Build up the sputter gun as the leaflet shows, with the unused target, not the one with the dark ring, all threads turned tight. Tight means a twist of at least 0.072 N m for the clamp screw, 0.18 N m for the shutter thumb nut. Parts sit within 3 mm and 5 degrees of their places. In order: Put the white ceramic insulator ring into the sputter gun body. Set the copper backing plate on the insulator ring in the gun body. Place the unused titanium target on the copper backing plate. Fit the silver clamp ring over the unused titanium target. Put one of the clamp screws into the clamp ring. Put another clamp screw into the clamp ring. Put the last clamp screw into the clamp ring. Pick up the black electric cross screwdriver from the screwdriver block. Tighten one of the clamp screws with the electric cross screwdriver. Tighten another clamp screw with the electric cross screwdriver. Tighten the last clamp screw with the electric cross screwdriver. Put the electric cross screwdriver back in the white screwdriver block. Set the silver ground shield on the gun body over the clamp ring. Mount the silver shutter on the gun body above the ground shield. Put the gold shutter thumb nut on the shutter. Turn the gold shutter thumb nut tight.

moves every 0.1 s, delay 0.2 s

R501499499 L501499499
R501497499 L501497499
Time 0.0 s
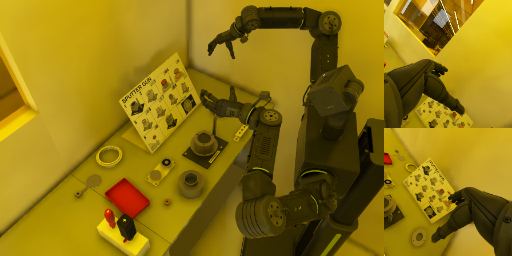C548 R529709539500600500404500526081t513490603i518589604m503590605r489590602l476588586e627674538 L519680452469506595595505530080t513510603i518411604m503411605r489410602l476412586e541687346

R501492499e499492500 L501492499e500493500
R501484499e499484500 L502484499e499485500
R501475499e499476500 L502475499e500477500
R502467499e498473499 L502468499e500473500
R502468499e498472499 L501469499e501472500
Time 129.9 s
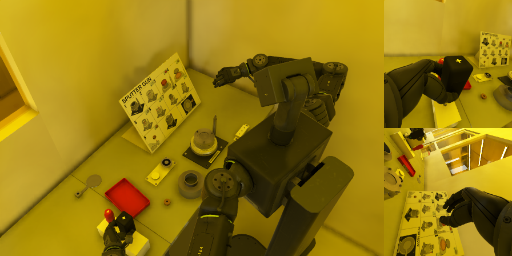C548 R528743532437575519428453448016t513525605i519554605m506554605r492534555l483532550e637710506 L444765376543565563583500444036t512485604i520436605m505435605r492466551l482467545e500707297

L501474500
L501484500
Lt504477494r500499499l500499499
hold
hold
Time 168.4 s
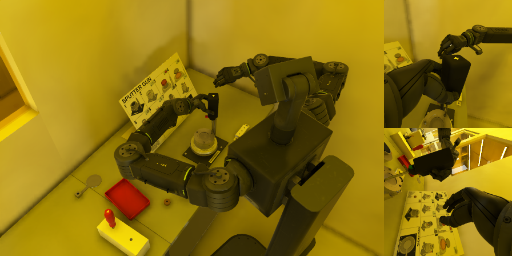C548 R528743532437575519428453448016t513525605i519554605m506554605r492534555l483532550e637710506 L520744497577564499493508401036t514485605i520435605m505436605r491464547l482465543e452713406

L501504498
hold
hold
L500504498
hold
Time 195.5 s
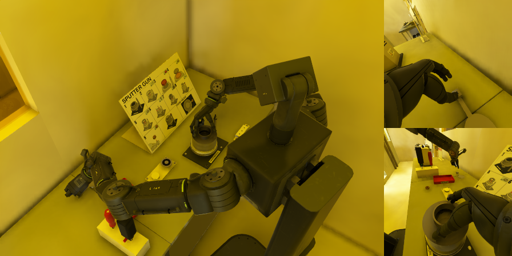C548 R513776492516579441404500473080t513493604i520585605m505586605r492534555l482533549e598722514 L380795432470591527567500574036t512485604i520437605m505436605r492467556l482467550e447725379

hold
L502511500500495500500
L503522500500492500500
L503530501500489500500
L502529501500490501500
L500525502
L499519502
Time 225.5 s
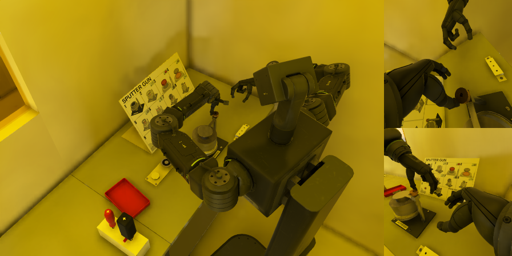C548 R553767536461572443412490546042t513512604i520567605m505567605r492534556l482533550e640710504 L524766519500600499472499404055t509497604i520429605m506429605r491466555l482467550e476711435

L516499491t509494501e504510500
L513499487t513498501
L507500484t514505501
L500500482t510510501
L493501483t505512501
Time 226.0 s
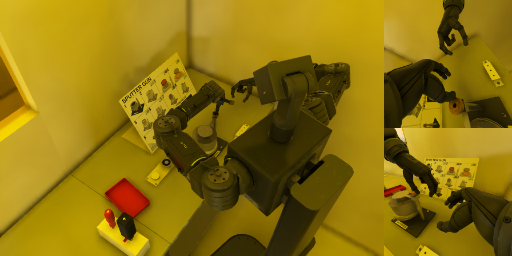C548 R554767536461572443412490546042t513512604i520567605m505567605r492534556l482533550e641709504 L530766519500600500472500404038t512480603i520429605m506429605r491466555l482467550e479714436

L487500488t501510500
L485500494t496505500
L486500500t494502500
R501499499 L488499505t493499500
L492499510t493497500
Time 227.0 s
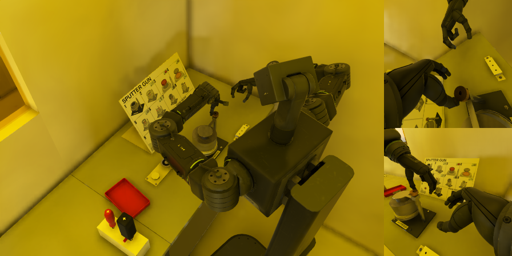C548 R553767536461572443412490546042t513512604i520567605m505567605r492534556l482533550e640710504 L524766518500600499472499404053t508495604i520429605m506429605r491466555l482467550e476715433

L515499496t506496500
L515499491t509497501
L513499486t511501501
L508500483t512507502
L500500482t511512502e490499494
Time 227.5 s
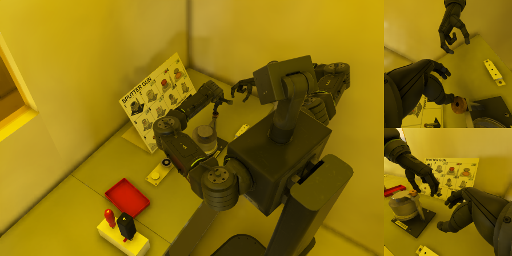C548 R553767536461572443412490546042t513512604i520567605m505567605r492534556l482533550e640709504 L529766520500600500472500404039t505481603i520429605m506429605r491466555l482467550e479715435

L493501483t507514501e489500493
L486500488t502512500e488499492
L485500493t499507500e491499494
L485500500t495501500
L488499505t494498500
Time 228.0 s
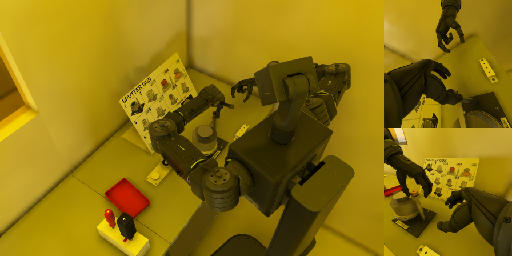C548 R553767536461572443412490546042t513512604i520567605m505567605r492534556l482533550e640710504 L528766514500600500472500404052t519494605i520429605m506429605r491466555l482467550e475715433

L492499510t495497500
L496499513t496495500
L502499513t498494500
L507499511t499492500
L512499507t501491500
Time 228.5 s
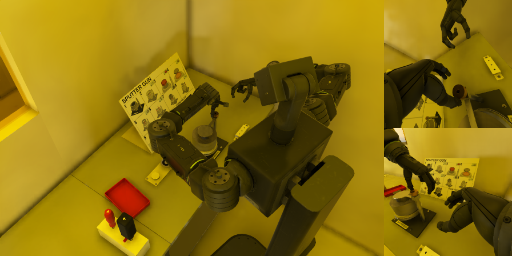C548 R554767536461572443412490546042t513512604i520567605m505567605r492534556l482533550e640710504 L524766517500600499472499404056t512498604i520429605m506429605r491466555l482467550e475714433

L516500502t503490500
L517500497t506492500
L516499491t509494500
L513499487t513498501
L507500483t513505501
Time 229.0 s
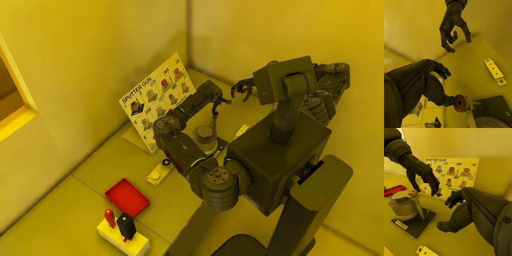C548 R553767536461572443412490546042t513512604i520567605m505567605r492534556l482533550e640710504 L528766520500600500472500404043t504485603i520429605m506429605r491466555l482467550e479715435

L499501482t510510502
L493501483t505512501
L487500488t500510501
L486500494t496505500e491497494
L486500500t494502500
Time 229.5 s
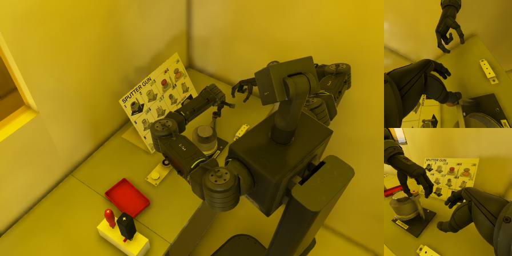C548 R554767536461572443412490546042t513512604i520567605m505567605r492534556l482533550e641710504 L529766514500600500472500404048t520490604i520429605m506429605r491466555l482467550e476715433

L488499505t493499500
L491499510t494498500
L495499513t495496500
L501499514
L507499511t499494500
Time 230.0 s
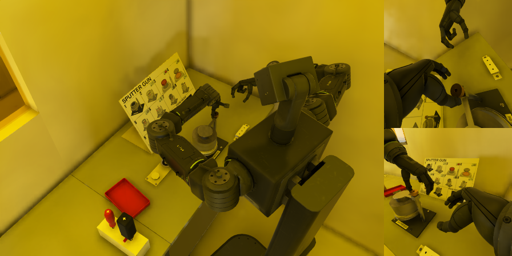C548 R554767536461572443412490546042t513512604i520567605m505567605r492534556l482533550e640710504 L524766516500600500472500404054t512496604i520429605m506429605r491466555l482467550e474714432

L512499507t501494500
L516499501t503494500
L516499496t506495500
L516499491t510496501
L513500487t513500501
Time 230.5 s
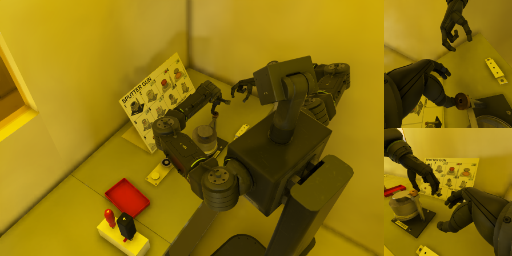C548 R553767536461572443412490546042t513512604i520567605m505567605r492534556l482533550e640710504 L526766520500600500472499404048t503490603i520429605m506429605r491466555l482467550e478714435

L509500483t514505502
L501501481t513511502
L493501482t507514501
L486500488t503511500
L486500493t496504500
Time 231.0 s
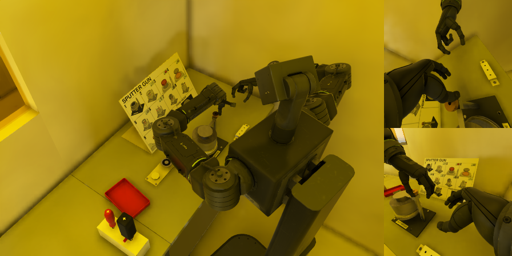C548 R554767536461572443412489546042t513512604i520567605m505567605r492534556l482533550e641710504 L531766516500600500472500404045t518487605i520429605m506429605r491466555l482467550e478715434

L490500497t494500500
Lt494498500
Lt495498500
Lt496497500
Lt496497500
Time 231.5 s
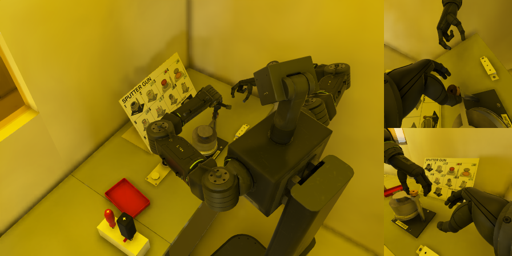C548 R554767536461572443412490546042t513512604i520567605m505567605r492534556l482533550e640710504 L526767514500600500472500404052t515494605i520429605m506429605r491466555l482467550e474715432

hold
Lt497496499
hold
hold
Lt499496500
Lt499495500
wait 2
Lt500495500e501496502
L497498501
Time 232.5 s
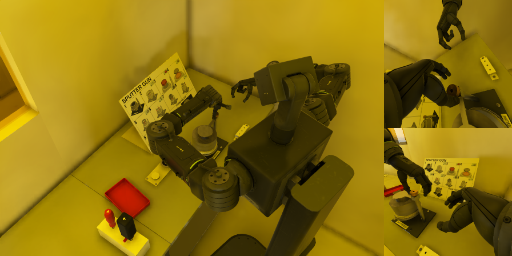C548 R554767536461572443412490546042t513512604i520567605m505567605r492534556l482533550e640710504 L526767513500600500472500404051t511493604i520429605m506429605r491466555l482467550e474715432

L494498504t501494500
L492499509t501494501
L494499513
L498499514
L504499513t500490500
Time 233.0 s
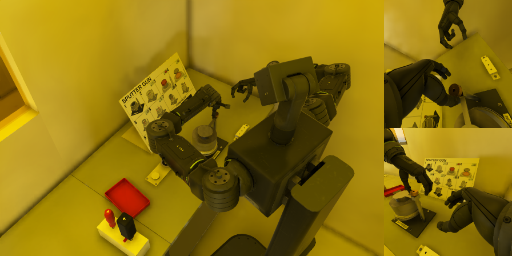C548 R554767536461572443412490546042t513512604i520567605m505567605r492534556l482533550e640710504 L525766515500600500472500404052t513494604i520429605m506429605r491466555l482467550e474714432

L510500510
L515499505t504490500
L517499499t506493500
L517499494t508496500
L514500489t509502500
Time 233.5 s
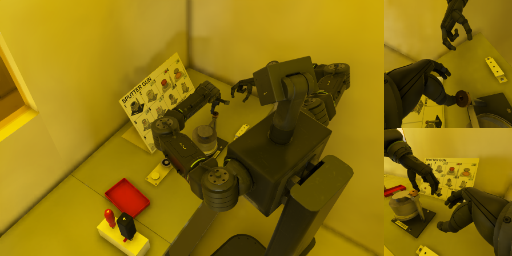C548 R553767536461572443412490546042t513512604i520567605m505567605r492534556l482533550e640710504 L525767520500600499472499404046t507489604i520429605m506429605r491466555l482467550e478714435

L508500485t508507501
L502500483t506510501
L495500484t502510501
L490500487t499510500
L486500491t497508500
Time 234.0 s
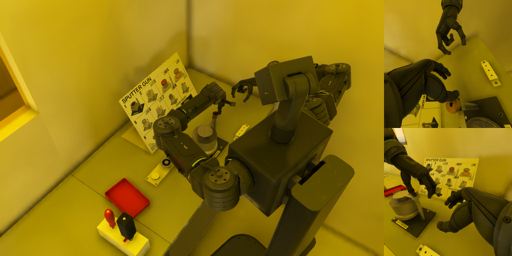C548 R554767536461572443412489546042t513512604i520567605m505567605r492534556l482533550e641710504 L531766517500600500472500404042t518484604i520429605m506429605r491466555l482467550e478715435

L485500497t496506499
L486500502t495503500
L489499508t495500500
L493499511t496498500e507496506
L499499513t497497500
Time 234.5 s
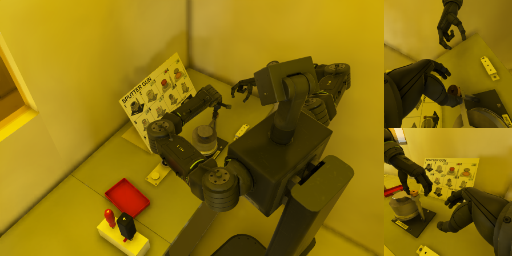C548 R554767536461572443412490546042t513512604i520567605m505567605r492534556l482533550e640710504 L526767514500600500472500404054t516496604i520429605m506429605r491466555l482467550e474715432

L505499512t498495500
L509499509t500494500
L513499505t502492500
L516499500t506491501
L517499494t509492501
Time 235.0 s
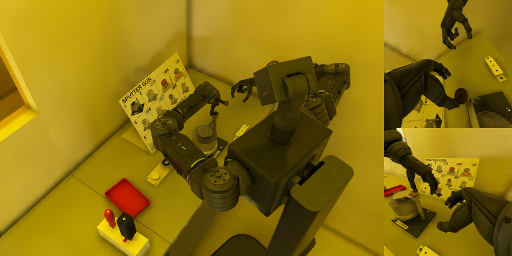C548 R553767536461572443412490546042t513512604i520567605m505567605r492534556l482533550e640710504 L525767519500600499472499404056t507498604i520429605m506429605r491466555l482467550e477714434

L516499489t512494501
L512500485t515499501
L506500482t516506502e493509493
L497500481t512510501e490512490
L489500485t505510501e489512489
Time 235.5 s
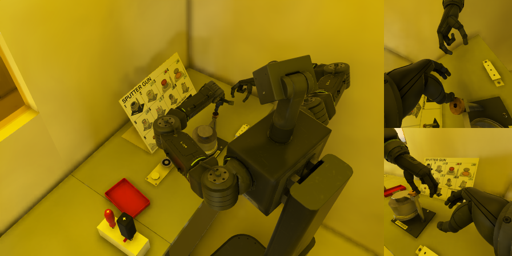C548 R554767536461572442412490546042t513512604i520567605m505567605r492534556l482533550e641709504 L530766519500600500471500404038t509480603i520429605m506429605r491466555l482467550e479714435

L485500491t498506500e490506491
L488501495t493503500
L493500498
Lt493499500
Lt494498500
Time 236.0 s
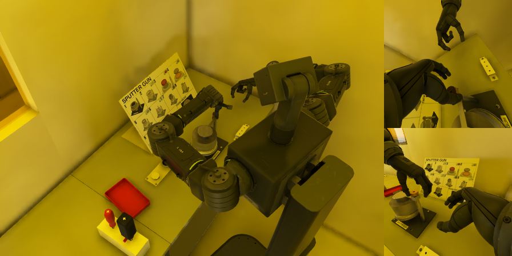C548 R553767536461572443412490546042t513512604i520567605m505567605r492534556l482533550e640710504 L527767514500600500472500404050t520492605i520429605m506429605r491466555l482467550e474717431

Lt494497500
hold
Lt498496500
hold
hold
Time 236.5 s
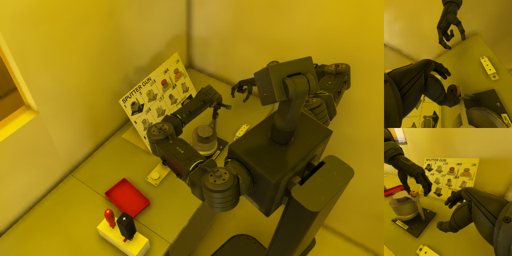C548 R554767536461572443412490546042t513512604i520567605m505567605r492534556l482533550e640710504 L526767514500600500472500404052t511494604i520429605m506429605r491466555l482467550e474717431

Lt500496500
L499499499
L496499502t501495500
L493499506
L493499510t501495500
L495499513t500494499
L501499514t500492499
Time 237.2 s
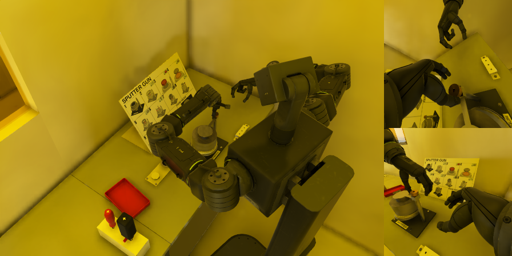C548 R554767536461572443412490546042t513512604i520567605m505567605r492534556l482533550e640710504 L525767515500600499472499404052t512495604i520429605m506429605r491466555l482467550e474717431

L506499512t501491500
L512499508t503491500
L516499503
L517499497t507494500
L516499492t509497501
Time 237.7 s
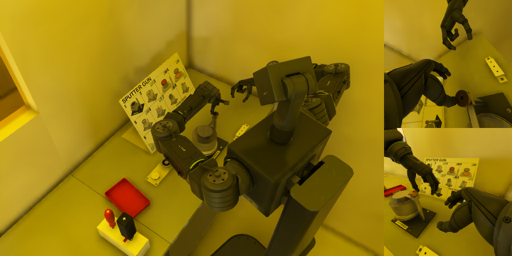C548 R553767536461572443412490546042t513512604i520567605m505567605r492534556l482533550e640710504 L525767520500600499472499404048t507490604i520429605m506429605r491466555l482467550e478717434

L512500487t510502501
L507501484t509507502
L499501482t506510501
L493500484t502511501
L488500488t499508500
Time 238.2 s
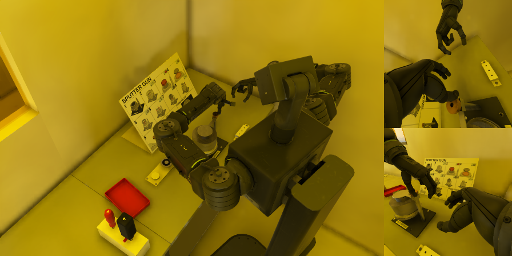C548 R554767536461572443412490546042t513512604i520567605m505567605r492534556l482533550e641710504 L531767517500600500472500404041t517484604i520429605m506429605r491466555l482467550e479717435

L487500493t496506500e491497494
L490500496t495503500
Lt494502500
Lt495500500
Lt497498500
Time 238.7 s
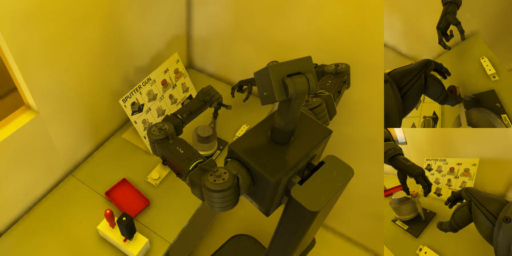C548 R554767536461572443412490546042t513512604i520567605m505567605r492534556l482533550e640710504 L526767514500600500472500404053t516495605i520429605m506429605r491466555l482467550e474717431

Lt499497500
Lt500497500
hold
Lt500497500
hold
Lt501496499
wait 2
L498499491t500499500i500505500m500505500
L496499485500497500500
L496499485500481500500t500500501i500505500
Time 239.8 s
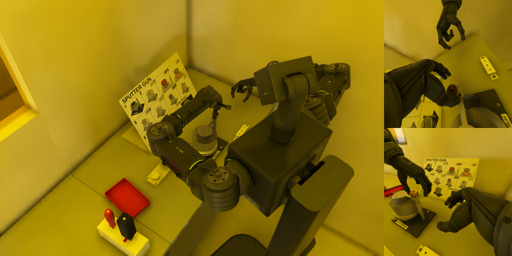C548 R554767536461572443412490546042t513512604i520567605m505567605r492534556l482533550e640710504 L526767513500600500472500404051t513493604i520430605m506429605r491466555l482467550e474717431

L497500490500461500500i500505500m500505500
L499499496500446500500t500495500i500501500m500501500e521505514
L501499499500442500500t500488499i500503499m499503499r500500498l500500498e529495522
L501498500501457501500t500496500i500504500m500504500r501500500l501500500
L500499499501475501500t500495500
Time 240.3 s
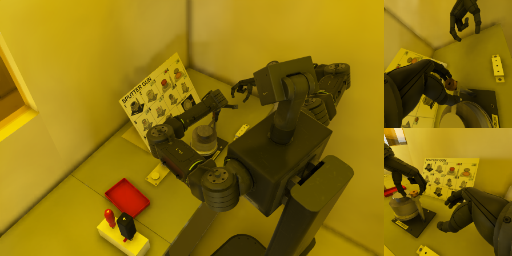C548 R553767536461572443412490546042t513512604i520567605m505567605r492534556l482533550e640710504 L525767510501600499514499401042t513491605i520436605m506436605r491466555l482467550e474719431

Lt500496501i500503501m500504501r500500501l500500501
L499499497500500501500t500496500i500504500m500504500
L499499498500519501500t500495500i500505500m500505500
L500499499500539500500t500495500i500506500m500505500
L500500499500554500500t500495500i500501500m500505500e474490485
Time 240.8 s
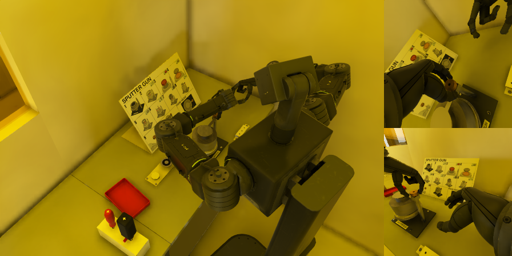C548 R554767536461572443412490546042t513512604i520567605m505567605r492534556l482533550e640710504 L525767510500600500542500409029t513483605i520441606m505441605r492466555l482467550e480717435

L500499498500561499500t500495500i500499500m500499500
L500499497500562499500t500495499i500504499m500503499
L500499498500562499500t500487496i499510497m500507497r500500498l501499498
L500498499501562499500t501480493i498515496m499513495
L500498499501559498500t502479492i498515495m499514494r500500497
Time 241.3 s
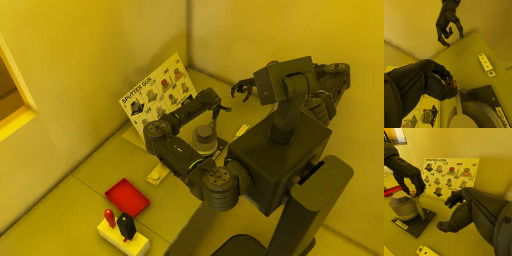C548 R553767536461572443412490546042t513512604i520567605m505567605r492534556l482533550e640710504 L525767510499600498467498406021t513477605i520443606m505443606r492466555l482467550e471714430

L501497498502543498500m500513495l500500498
Lr500500498
L501498498501509499500m500511496r500500498l500500498
L500498498500502499500t500485495i498509497m500508497r500500498l500500498
Lt500483495i498510497m500509497r500500498
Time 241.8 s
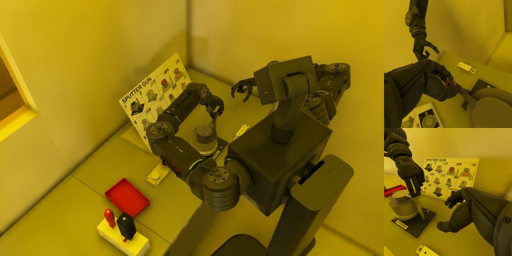C548 R553767536461572443412490546042t513512604i520567605m505567605r492534556l482533550e641710504 L525767510500600500417500444019t514477604i521445605m505445605r492466552l482467547e474717431

Lt499485496m500508497r500500498l500499498
Lt500484495r500499498
L500498498500507500500t500480493i498512496m500510495r500499498l500499498
L500498498500519500500t501478492i498513496m500511495
L500498498500531500500t500481494i498511497m500509496r500499499
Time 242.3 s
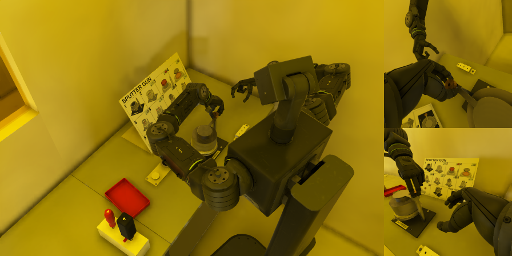C548 R554767536461572443412490546042t513512604i520567605m505567605r492534556l482533550e641710504 L525767510500600500417500445019t514477604i520445605m505445605r492466549l482466544e474717431

L500498497500537500500t499485495i498509497m500507497e530493521
L501498497501533500500i498510497
L500498497501521500500r500499499e519488514
L500498497
Lt498482495i498511497m500508497
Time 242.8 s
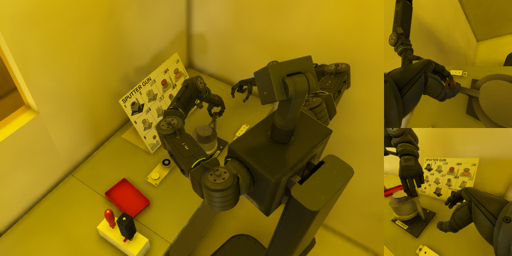C548 R554767536461572443412490546042t513512604i520567605m505567605r492534556l482533550e641710504 L525767510500600499402500479019t514477604i520445605m504445605r492465547l482465543e482716437

Lt498480493i498512496m500510496
Lt498478492i498513495m500511495
L500498498t498483495i499510497m500508497
Lt499494499i500503499m500503499
Lt500501500i500499500m500499500
L500498498500501500500t500501500i500498500m500498500
L500499498500498500500t500502500i500498500m500498500
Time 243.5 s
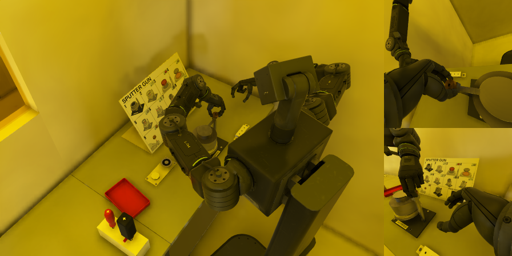C548 R554767536461572443412490546042t513512604i520567605m505567605r492534556l482533550e640709504 L525767510500600500401500487021t515478605i520445606m504445605r492464547l482465543e484715438

L499499498500480501500t500502500i500498500m500498500
L499500498500459501500t499505500i500494500m500495500r500501501l500500501
L499499498500443500500i500495500m501495500l500501503e460483478
L500498497501437499500t498502500i500497500r500502505
L501498496501436498500r500501504l501501504e479471490
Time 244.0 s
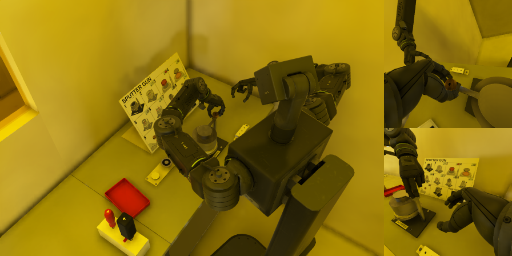C548 R554767536461572443412490546042t513512604i520567605m505567605r492534556l482533550e640710504 L525767510498600499408498462030t514482605i520439606m504440605r492464547l482465543e479714436

L503499496502437498500l501501503e491481496
L503499498502437499500r500500502l501501503
L502498499502436499500
L501498500502434500500r500500502e522519513
L500498500502436500500t500497500i500503500m500502500r500500503l500500501e529528515
